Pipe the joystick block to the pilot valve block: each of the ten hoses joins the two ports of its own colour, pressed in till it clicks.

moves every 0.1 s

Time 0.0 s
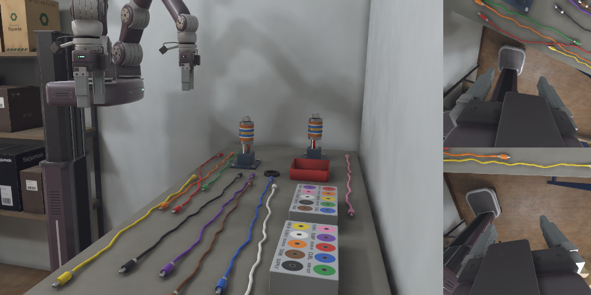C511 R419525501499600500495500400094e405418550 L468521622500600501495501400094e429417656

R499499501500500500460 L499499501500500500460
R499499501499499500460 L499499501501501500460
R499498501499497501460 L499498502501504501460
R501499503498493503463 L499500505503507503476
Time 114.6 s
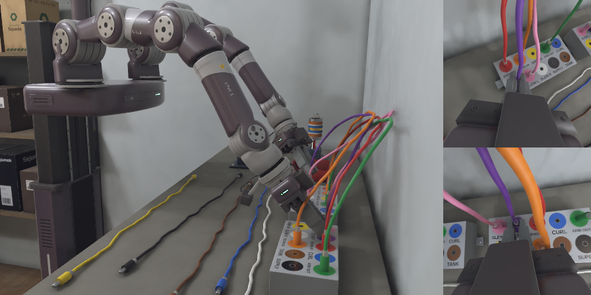C511 R552580436564576488481502402012e478481464 L562572515542575448422500437007e496479568

L500510499502500501500
L499513500502500502500
L499515500
L498516501
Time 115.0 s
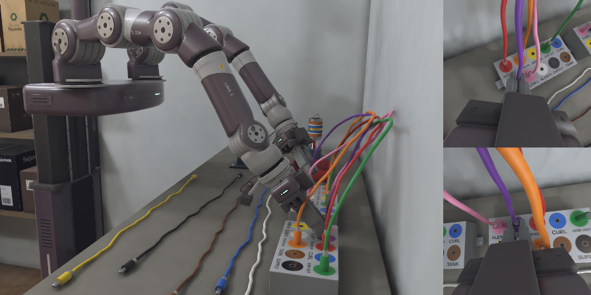C511 R552580436565576488481502402012e478482464 L563572515542575448422500437007e497479567

L497517502
hold
L498517501
L499516499
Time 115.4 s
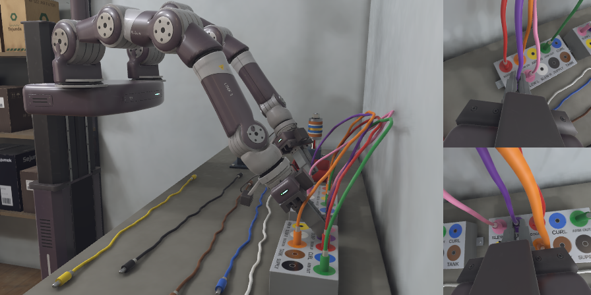C511 R552580436565575488481502402012e478482464 L562572515542574448422500438007e496480568

hold
L498516500
hold
hold
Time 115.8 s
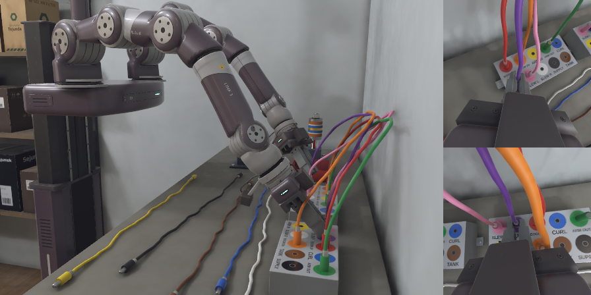C511 R552580436565575488480502402012e478482464 L562572515542575448422500437007e496480567

R498508503501499502500 L499512500501500502500
R499505502501500501500 L499508499501500501500
R499502502500500500500 L500504499500500500500
R500499502500500499500 L500500499499500500500
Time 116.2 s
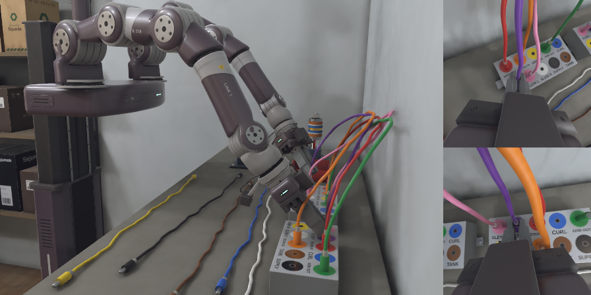C511 R552580436565575488480501402012e478481464 L562572515542575448422500437007e496479568

R500498501 L501499499
R500497501 L501498499499500499500
hold
hold
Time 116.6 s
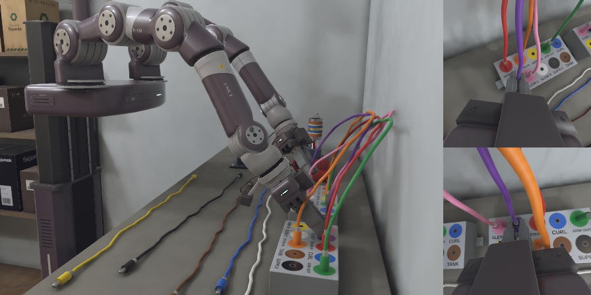C511 R552580436565575488481502402012e478480464 L563572515542574448422500437007e495479568

hold
R500497501500500499510 L501498499499500499514
hold
R498500502
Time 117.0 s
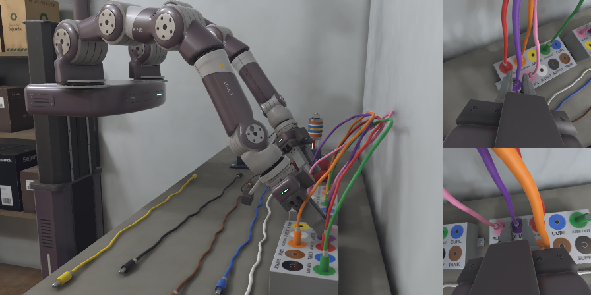C511 R552579435565575488481502402022e478480464 L563572515542574448422500437021e495479568

hold
R496497502 L497496503
R491491503 L494491507500500500500
R484484505499499500500 L489484512
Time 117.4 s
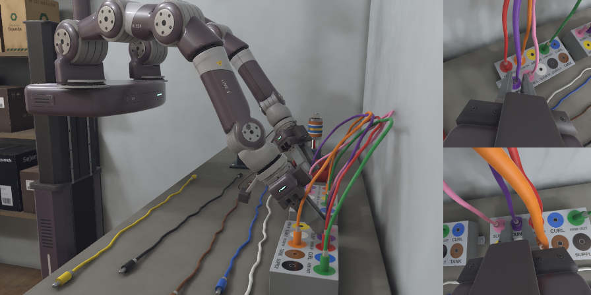C511 R550577436566575488481502402022e477477464 L562570516542574448422500437021e494477569

R477476506499498501500 L485477518501500501500
R471470507499498503500 L481470523503501502500
R466465508498497504500 L478465528505502504500
R460467508496495507500 L472468529508503506500
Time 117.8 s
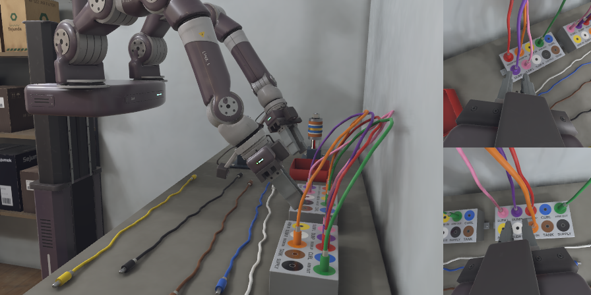C511 R538564438563577488484498401022e472462465 L554557526539578451421500439021e489462574

R453475508494492510500 L464477528512505508500
R450485507493490513500 L458488525514506509500
R449494505493489514500 L456496521515507510500
R449500504492489514500 L456502518516507510500
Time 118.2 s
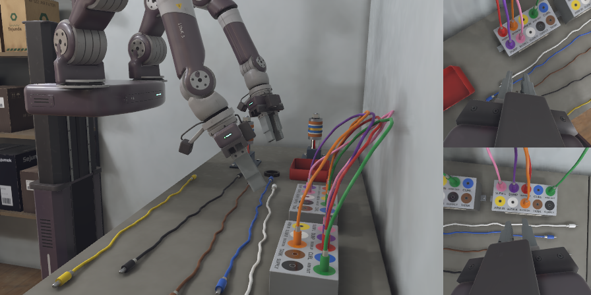C511 R517558440551585488500486401022e464447466 L537552535524590464416502446021e487444574

R449504504492489514500 L455507516516507510500
R451505503492489515505 L456508516515507509508
R453506502492489515500 L459509515515508509500
R457506502492489515500 L462509513515508508500
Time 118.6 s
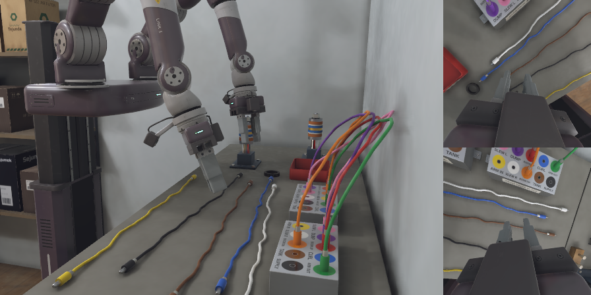C511 R498560440536592484519476405027e456443467 L520555541510598483410501456029e488436568

R461506500492489514500 L466510513514508508500
R463505499492489514500 L470509512514508507500
R465505498491489514500 L473508511514508507500
R468505496491489515500 L475507511514508506500
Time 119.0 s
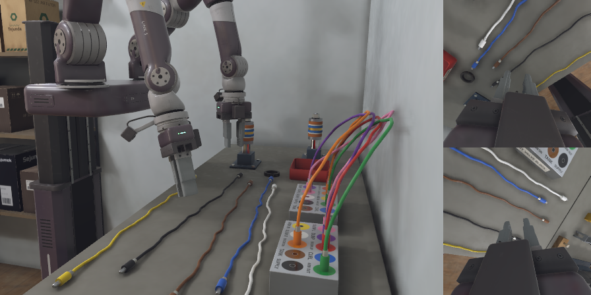C511 R483563439521595477539470413027e448445473 L508559545499600503406500467029e487436561

R470504495491490514500 L478506510513508505500
R473504494491490514500 L480506509513508504500
R474504493491490514500e489513512 L482507509513509504500e496506490
R476504493492489514500 L484507508513509504500e495514484
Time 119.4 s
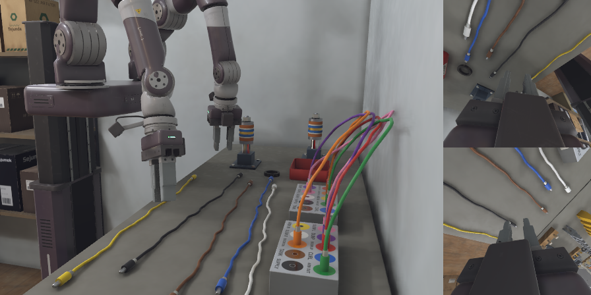C511 R472565436507594467558469424027e442450478 L500562549494597522402499479029e485440555

R476503493491489514500 L485506508513508503500e495514483
R477503493491490514500e497509505 L484506508513508503500e494513481
R476503493491490514500e500507501 L484507508512508502500
R476503493491489514500e502508500 L484506508512508502500
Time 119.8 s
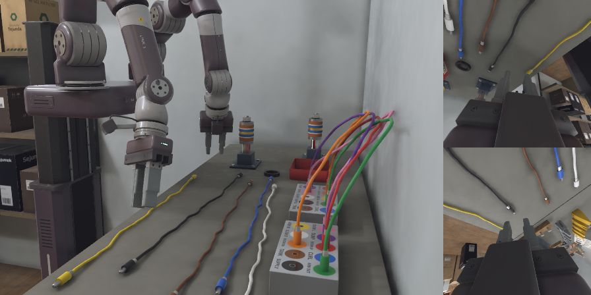C511 R462567432495590456574474438027e441453480 L494564552495591540400499490029e482445547

R476503493491489514500e499509501 L483506508512507501500e494509490
R475502494491490513500e499509501 L482506509512507501500e489515481
R474502494491490513500e499508500 L482506509513507500500e486516478
R473502495491489513500e500509498 L481506508513507499500
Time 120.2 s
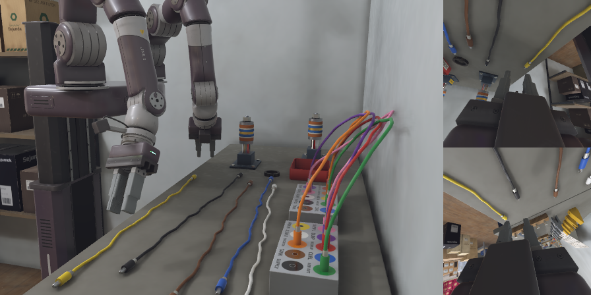C511 R452569429486582444587483454027e440457480 L486567555499582557400499501029e477452539

R471503495491489514500e501509495 L479506509512507499500
R469506494491490514500e503513490 L477509512512507499500
R468512491491490513500e501520486 L476515515512506498500e489514488
R471519489492491511500e501527480 L480522517510505498500e485533481
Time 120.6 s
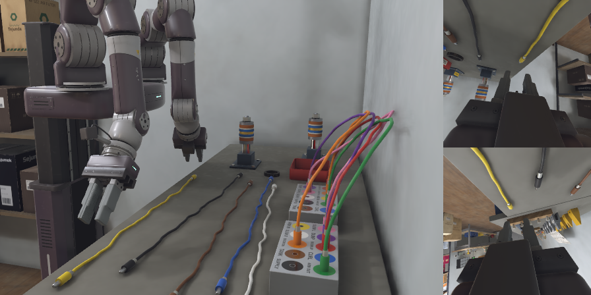C511 R439573425482571432595496470027e440462477 L477572560507571570400500510029e469461531

R478525487495494508500e503531476 L487528517507504499500e493521487
R486526487497497505500 L494528516504502499500
R492522490e504524480 L498523513
R496512495499499501500e504514485 L499514509e501511498
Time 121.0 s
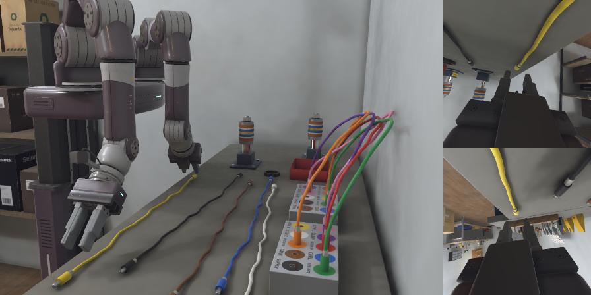C511 R434583420481567429597500474027e441474468 L475583566510567574401501513029e467474526

R498505499
L499501502
hold
hold
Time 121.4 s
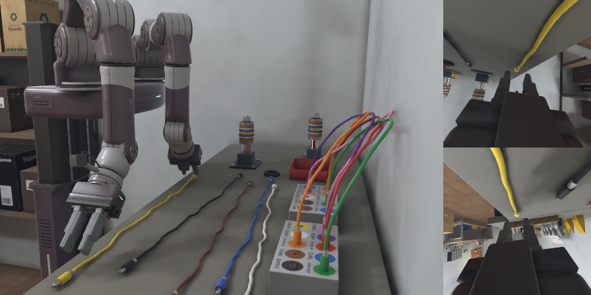C511 R434584420481567428597501475027e442476466 L475583566510567573401501513029e468475526

hold
hold
L499499502
hold
L499499502
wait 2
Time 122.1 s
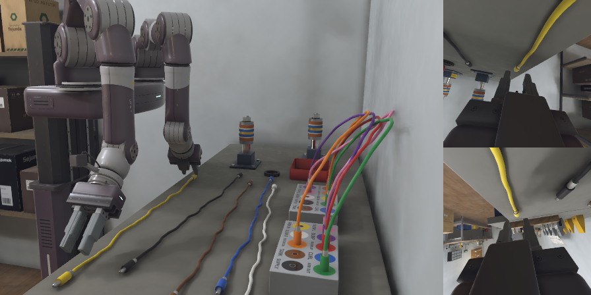C511 R434584420481567428597501475027e442475466 L475583566510567573401501513029e468475526

R498503498 L500503507
R497508494499501499500 L500506513501500501500
R496511491 L500509517
R496512491 L500511517500501500500
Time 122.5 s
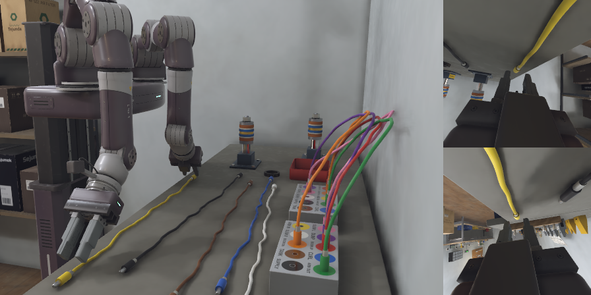C511 R433587417481567428596500474027e441479464 L475586571509567574401500512029e470478527

R496511491 L500511515
R496509491 L500510513
R497507493 L501508510500500500500
R498506496 L501506507
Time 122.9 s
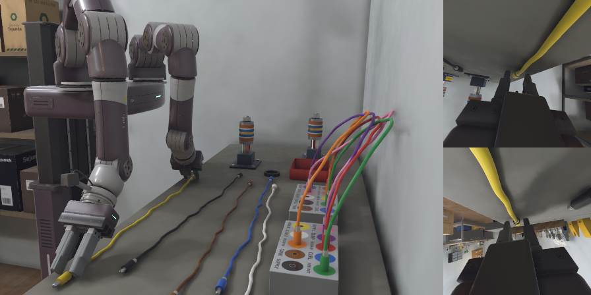C511 R432592413481567428596500474027e439484461 L475590576510567574401500513029e472482528

R499503499 L500504505
hold
hold
R499501500500500500473 L499501502500500500470
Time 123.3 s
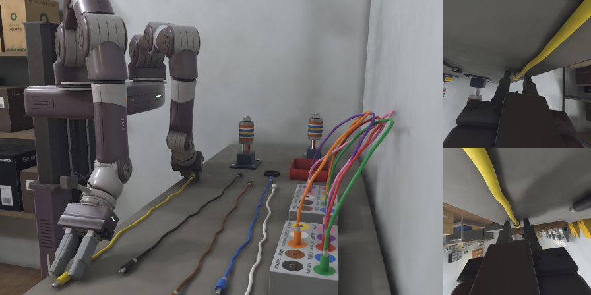C511 R432592413481567428596500474027e439484461 L476591576510567574401500513030e472483528

hold
hold
hold
hold
hold
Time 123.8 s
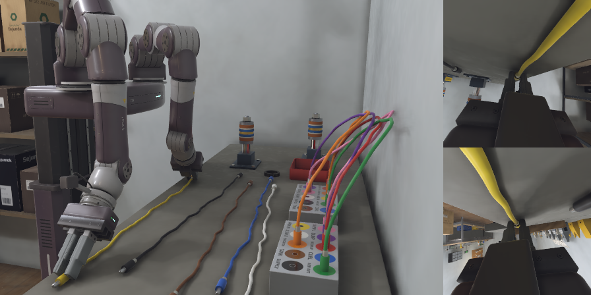C511 R432592413481567428596500474013e439485461 L475591576510567574401500513013e472483528

R499493501 L500493501
R500485501 L499485500500499501500
R500473503501501499500 L498474499499498502500
R500464506503502499500 L498465498498497502500
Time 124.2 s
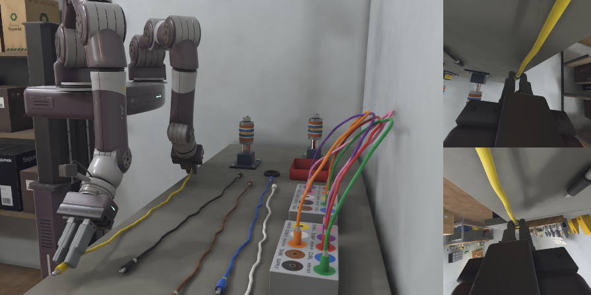C511 R432585413481568429596499473013e439478462 L475583575507568573401498512013e473477529

R500455509505504498500 L497457497497496504500
R501450511507506497500 L497453495497494505500
R506453517510508496500 L501455495495490507500
R512460523512510495500 L506461495494487508500
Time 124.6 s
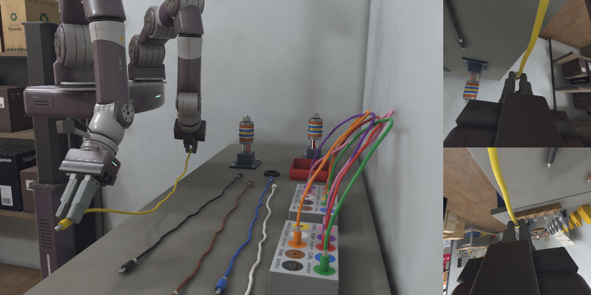C511 R434566419478577439593498464013e437456467 L475565573494573568400491501013e475456536

R519471529514511493500 L512471498493485507500
R524481532515511492500 L515480499493484505500
R528489534514511492500 L518487500493484503500
R529494535514511492500 L519491500493484501500
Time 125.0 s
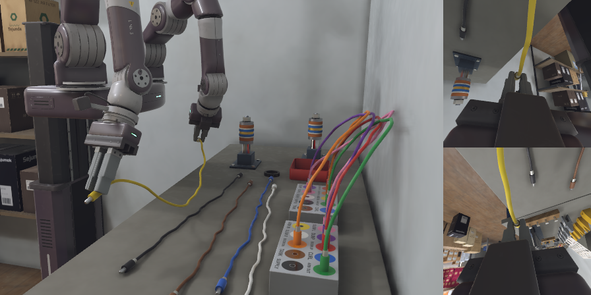C511 R444558432479588459586497450013e441441472 L482557572475578557403483480013e484445549

R529497536514512491500 L521494501493484499500
R530498538514512490500 L522496502493484497500
R532498539513511490500 L524497503492484494500
R534497540513511490500 L525497503492484493500
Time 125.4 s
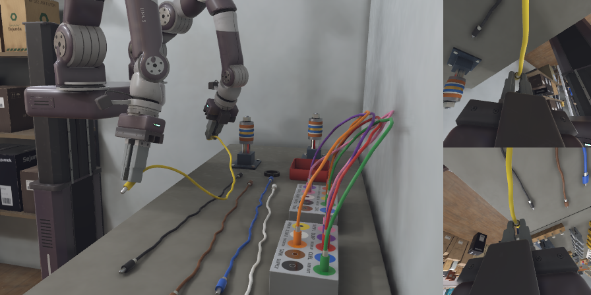C511 R457557446485597478577497436013e448435473 L492556572468586540410485459013e491441561

R535497542513511490500 L526497503493484492500
R535497541512511489500 L527497502493485491500
R533498538511509490500 L526497502493487490500
R530498536510508491500 L523497502493489490500
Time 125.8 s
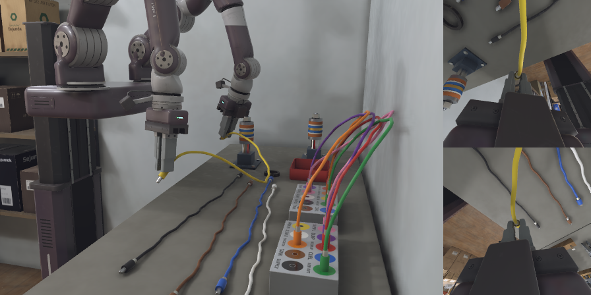C511 R471556462496600495566499425013e456431476 L503555573472593525419491442013e494438570

R529497535510508491500 L522497502493489490500
R530496534510508490500 L522497502493489490500
R531495534509507490500 L523497502493489489500
R533494535509507490500 L525496502492489487500
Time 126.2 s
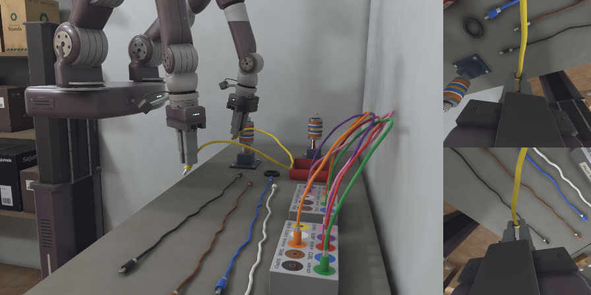C511 R483555476508600506557500418013e459430481 L513554573483598511428496430013e494435577

R533494535509508490500 L526496502492490487500
R533493534509508490500 L526496502491490486500
R533493533509507490500 L525496502491490486500
R532493532509506490500 L525496501491490486500
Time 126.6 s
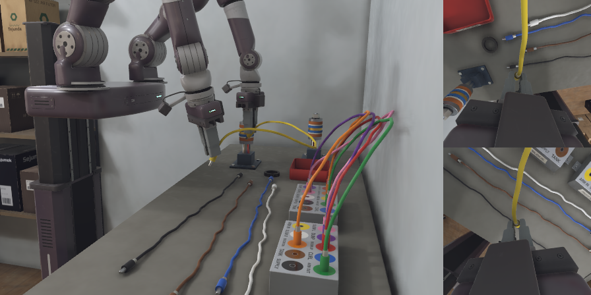C511 R496553489521596516548504412013e459432488 L524553574502600498439499421013e493432583

R529493531508506490500 L524495500491491486500
R526494528507506491500 L522495501491492487500
R523494525506505492500 L519495502492493488500
R523494524506505492500 L519495503493494489500
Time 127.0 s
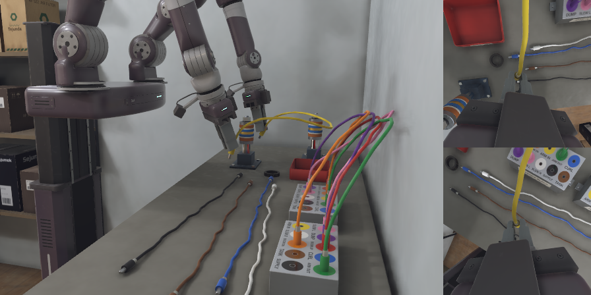C511 R507551500533592522541507409013e458435494 L534551574521597487448500414013e493432587

R523494524506505492500 L519495502493494488500
R522494523506504492500 L518495501492494487500
R521494522505504493500 L516496501492494488500
R518495519505504494500 L513496501492495490500
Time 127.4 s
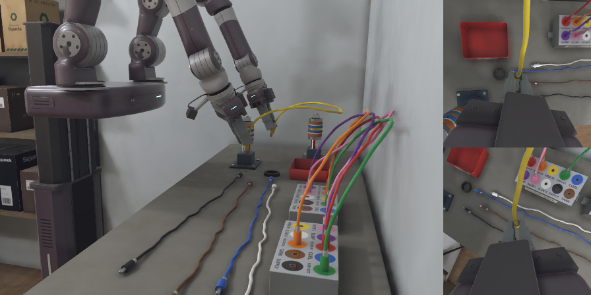C511 R516549510543586526536510407013e457438499 L542549575539590479456498410013e483438592

R513497515504503495500e501505504 L510497501494497493500e487513506
R509497509 L506498500496498495500
R504498504501501498500
hold
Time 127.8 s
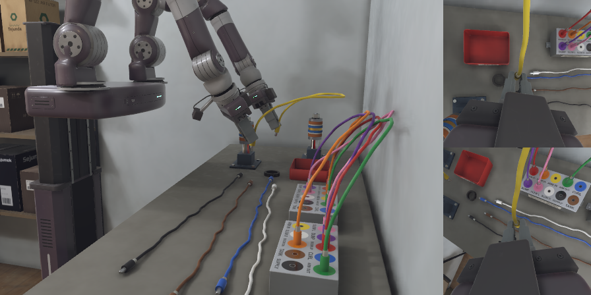C511 R520549513547584528534511407013e457439501 L545549575545586476458496409013e478443594

hold
hold
hold
hold
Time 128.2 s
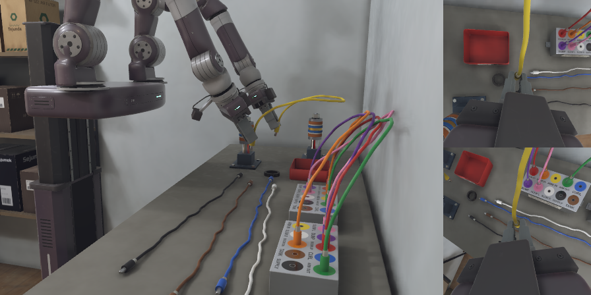C511 R519549513547584528534511407013e457440501 L545549575544586476458496409013e478443594

R499500499 L499500499
hold
L498499499
hold
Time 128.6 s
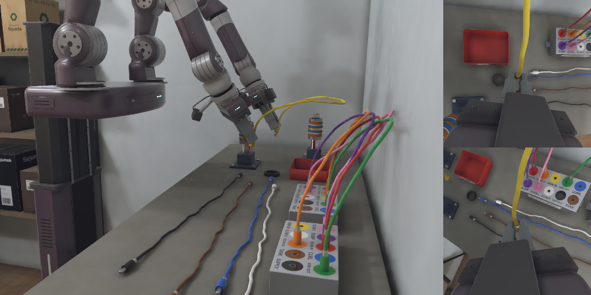C511 R519549513547584528534511407013e457440501 L545549575544586476458496409013e478443594

hold
hold
B501497500
B503488500
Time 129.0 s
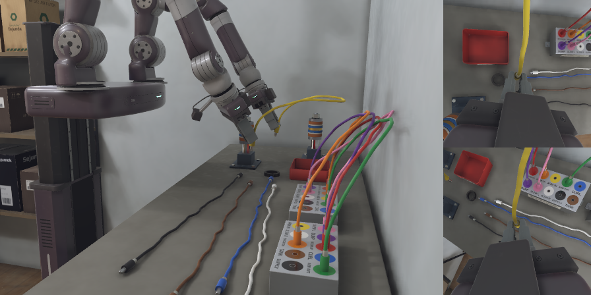C511 R519549513547584527534511407013e457440501 L545549575544586476458496409013e478443593

B506476500
B509464499
B512454499
B515445499
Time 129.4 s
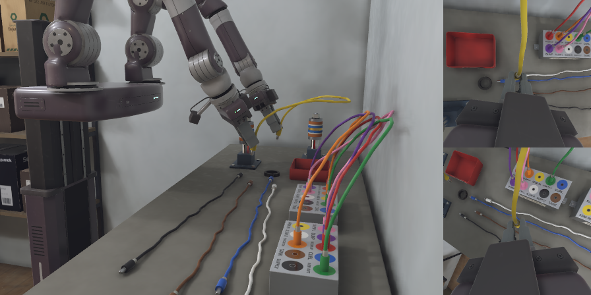C511 R519549495547584527534511407013e457440486 L544549557544586476458496409013e478443579

B516439500
B517436499
B517436499
B517437499
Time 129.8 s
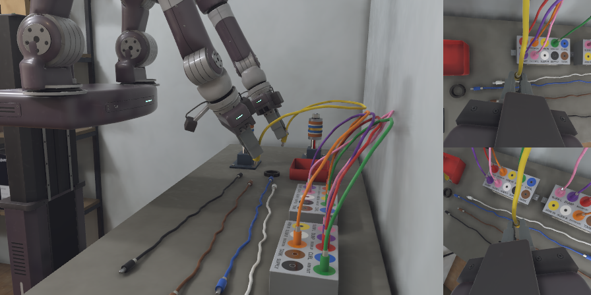C511 R519549467547584527534511407013e457440459 L544549529544586476458496409013e478443552

B515442500
B514448499
L499499502 B511457499
B509466499
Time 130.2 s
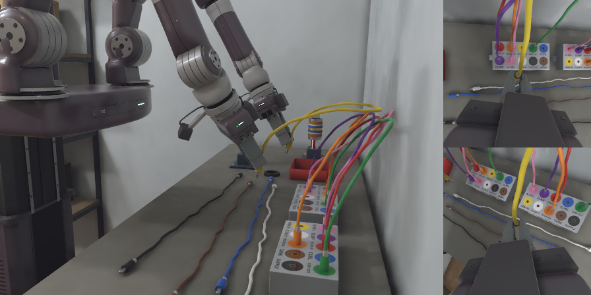C511 R518549445547584528534512407013e456440436 L544549506544587476458497410013e478443528

B506478500
B503490500
hold
hold
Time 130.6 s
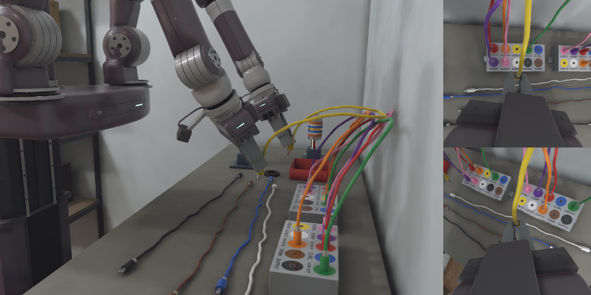C511 R518549441547584527534511407013e456440430 L544549503544586476458496410013e478443523

hold
hold
hold
hold
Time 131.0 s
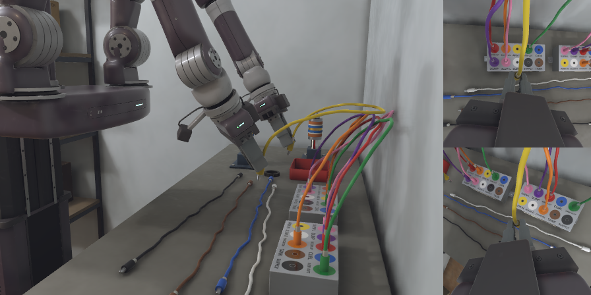C511 R518549441547584527534511407013e456440430 L544549503544586476457496410013e478443523

R504503501500500498500 L504502497500500498500
R510507504499500497500 L510507495499500497500
R519513506499500496500 L518514491499500496500
R526519508499500496500 L525519488499500495500
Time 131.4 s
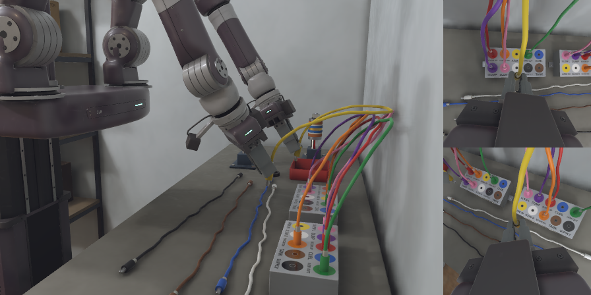C511 R524553443551582527534509406013e458444431 L550554500548584475457497410013e480448521

R533525509498500495500 L531525484498500494500
R535529511498500493500 L534528483498500493500
R530529510498500492500 L530529486498500492500
R523527508498500492500 L523526489498500492500
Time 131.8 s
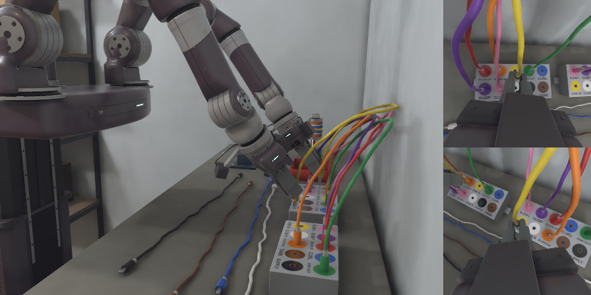C511 R538566447557578525535504407013e465460434 L563566494555579473457499410013e485466519

R515521505498500493500 L514520493498499492500
R509515503499500494500e501518502 L508515496499499494500e496530499
R504507501499500496500e505509501 L503507498499500496500e499516500
R501502500 L500502499
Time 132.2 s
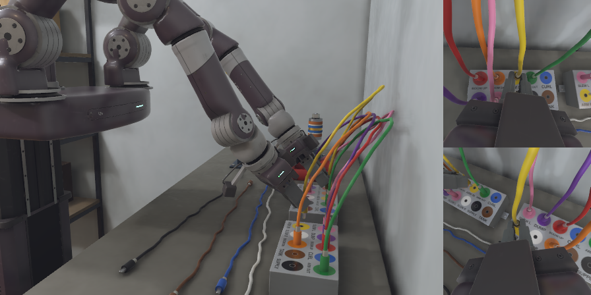C511 R542572449562575524536500407013e467470435 L567572492560575472457500410013e484479518

hold
hold
hold
hold
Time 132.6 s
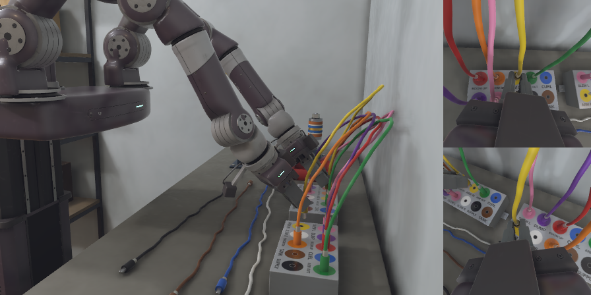C511 R542572449562575524536500407013e467470435 L567572492560575472457500410013e484479518

L499498500
hold
hold
hold
R497501499 L499500501
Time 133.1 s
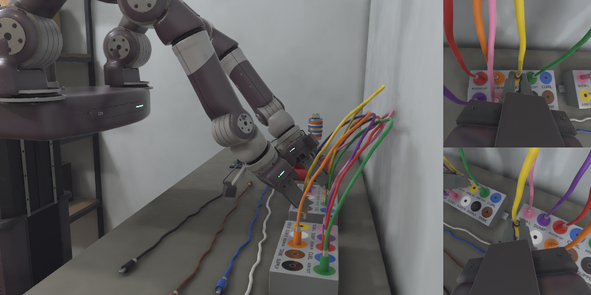C511 R542572449562575524536500407013e467470435 L567572492560575472457500410013e484479518

R496502498500500501500 L500501501
R496504497 L500502500
R496504497500500501500 L500503500
R496504498 L499503500e505500499
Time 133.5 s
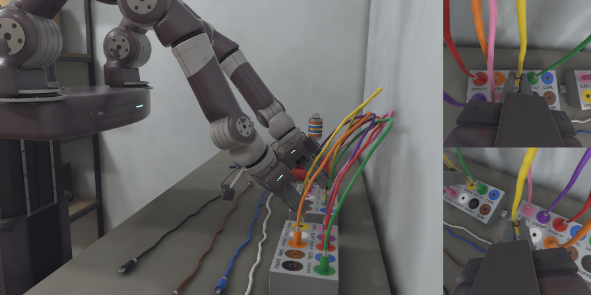C511 R540574448561576524536501407013e467471434 L567573493560575472457500410013e484480518

R497503499 L499502500e505500499
R499503500 L499502500e503502499
R499504500e502503500 L498503500e501505500
R499503500 L499503500
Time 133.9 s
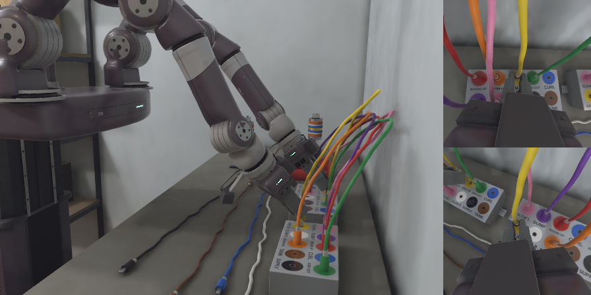C511 R540576448561576524536501407013e468472434 L567575493560575472457500410013e485481518

R498504500 L499504500
R499503500 L499503500
R498503500 L498502500
hold
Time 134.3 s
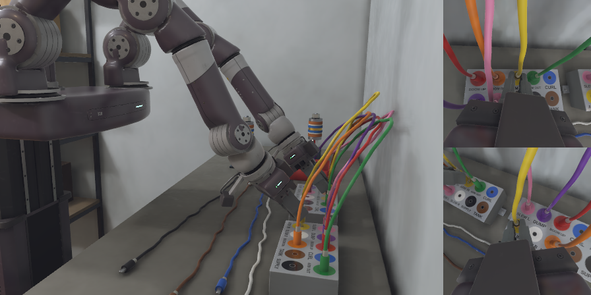C511 R540577448561575524536501407012e468474434 L567576493561574471457500410013e485482518

R499502500500500501500
hold
hold
R498505500500500501500 L498505501501500502500
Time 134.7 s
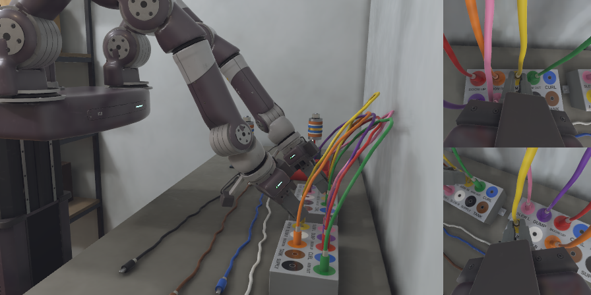C511 R540577448561576524536501407012e468474434 L567576493561574471457500410013e485483518

R497509500499500502500 L497509501
R496512500499500503500 L497512501501500503500
R496512500 L496512501502500503500
R496514500499500504500 L496514501
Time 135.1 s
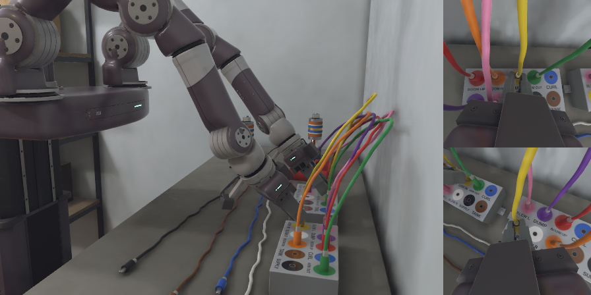C511 R540578448561575524536501407012e469475434 L567577493560575472457500410013e487484518

R496516500 L496515501
R496516501 L496516501
R496514501 L496516501502500505500
L496515501
